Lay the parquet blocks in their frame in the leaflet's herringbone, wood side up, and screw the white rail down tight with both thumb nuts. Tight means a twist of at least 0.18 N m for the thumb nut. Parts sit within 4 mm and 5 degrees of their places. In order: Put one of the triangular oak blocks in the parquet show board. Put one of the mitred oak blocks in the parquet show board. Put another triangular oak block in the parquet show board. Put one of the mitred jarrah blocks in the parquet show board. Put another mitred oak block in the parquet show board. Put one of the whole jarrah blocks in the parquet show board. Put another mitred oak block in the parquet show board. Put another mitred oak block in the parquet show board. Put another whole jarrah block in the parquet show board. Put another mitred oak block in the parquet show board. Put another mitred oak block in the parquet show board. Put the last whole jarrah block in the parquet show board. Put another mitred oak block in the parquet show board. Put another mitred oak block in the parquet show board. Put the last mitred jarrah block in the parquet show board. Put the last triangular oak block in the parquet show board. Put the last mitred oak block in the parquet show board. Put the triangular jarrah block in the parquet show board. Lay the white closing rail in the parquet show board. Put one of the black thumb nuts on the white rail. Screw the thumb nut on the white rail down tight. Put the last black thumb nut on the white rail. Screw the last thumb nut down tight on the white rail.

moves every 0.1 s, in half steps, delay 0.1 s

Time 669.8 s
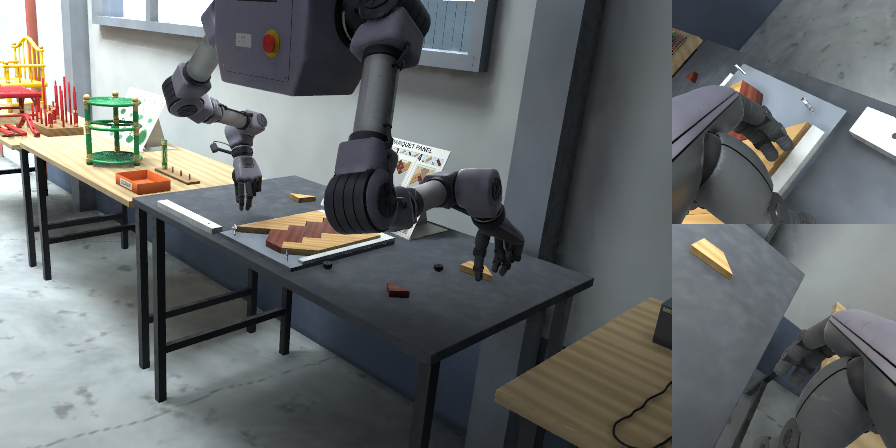C519 R591624550500600500574500567056t515511624i524582625m505582625r489540566l473538559e515572476 L440641704500600503467497595058t515489625i524417626m505417626r489460566l473462560e408560659

hold
L500502500
hold
hold
B501505495
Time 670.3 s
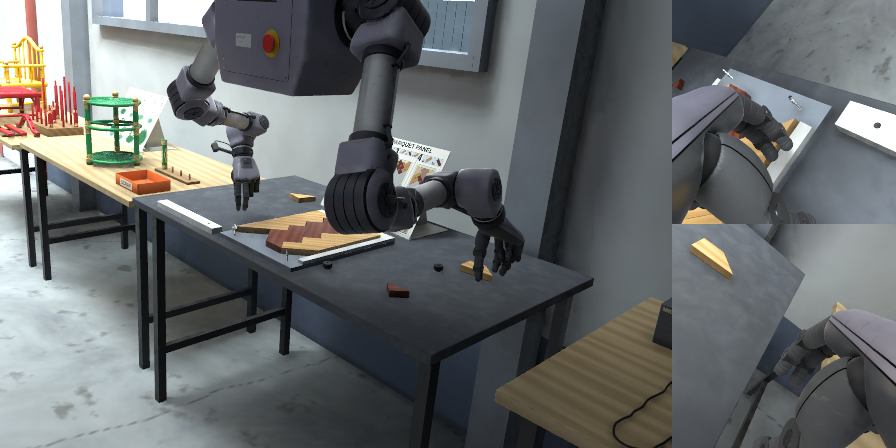C519 R590624550500600500574500567056t515511624i524582625m505582625r489540566l473538559e515571476 L439642704499600503470497595058t515489625i524417626m505417626r489460566l473462560e410561659

B502515486
B503527476
B505538467
B506547459
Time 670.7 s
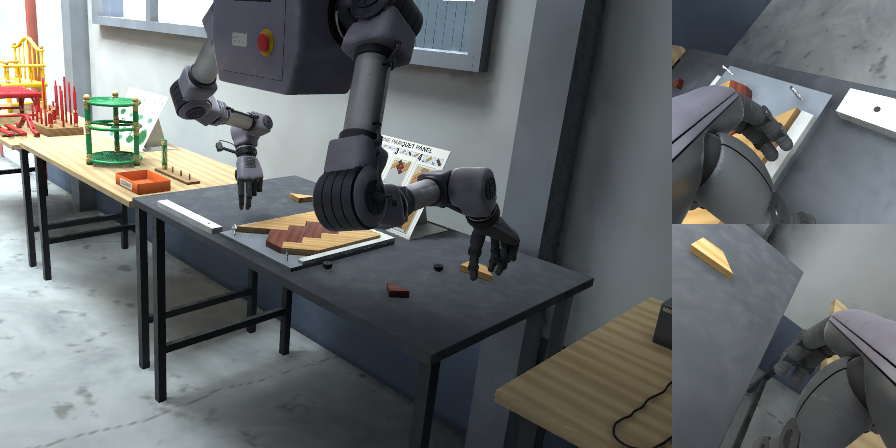C519 R585624550500600500577500563056t515511624i524582625m505582625r489540566l473538559e504571482 L442642713499600503475497597058t515489625i524417626m505417626r489460566l473462560e411561672

B507553452
B509559446
B510563443
B510566441
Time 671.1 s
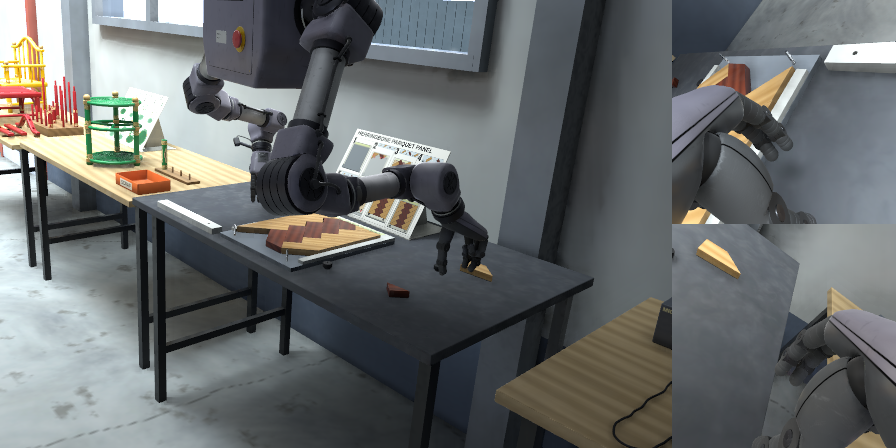C519 R569624555500600500586500551056t515511624i524582625m505582625r489540566l473538559e478571501 L452642737499600503490497599058t515489625i524417626m505417626r489460566l473462560e415561703

B510566441
B511565441
B510561445
B508555450
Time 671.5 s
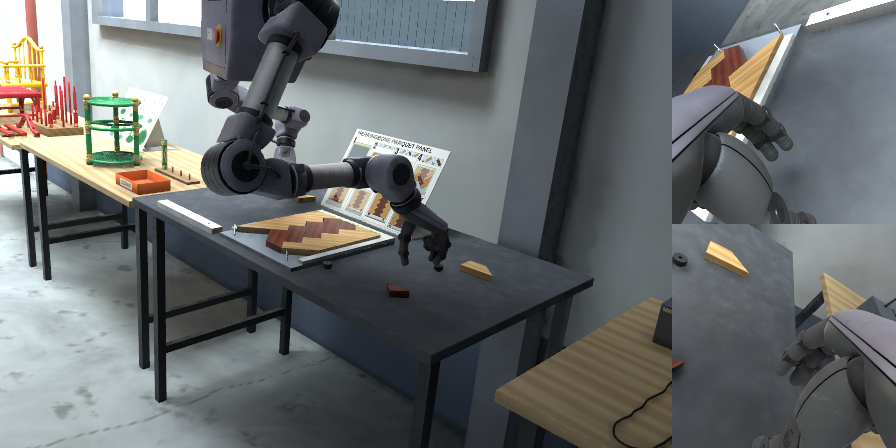C519 R552625565500600500594500535056t515511624i524582625m505582625r489540566l473538559e453571527 L468642765500600504508496600058t515490625i524417626m505417626r489460566l473462560e426561736

B507549456
B505539465
B504529474
B502520482
